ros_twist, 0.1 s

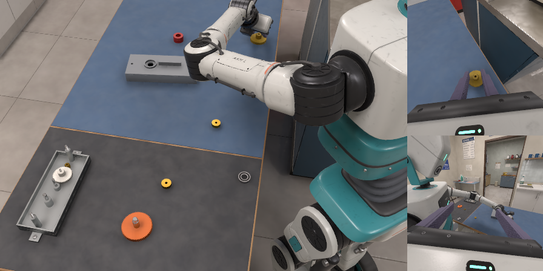R 275 -197 428, 16 97 -19, 97 -19 -16, 128. L 630 -51 36, 38 -56 -73, -83 -56 0, 35. Base. Camera -312 654 883, 57 -29 -77, -46 -89 0

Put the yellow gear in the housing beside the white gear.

right_twist: {linear: {x: 0.000, y: 0.000, z: 0.000}, angular: {x: 0.00, y: 0.00, z: 0.00}}
right_gripper: {position: 0.128}
left_twist: {linear: {x: -0.001, y: 0.001, z: -0.020}, angular: {x: 0.00, y: 0.00, z: 0.00}}
left_gripper: {position: 0.032}
cmd_vel: {linear: {x: 0.000, y: 0.000}, angular: {z: 0.00}}
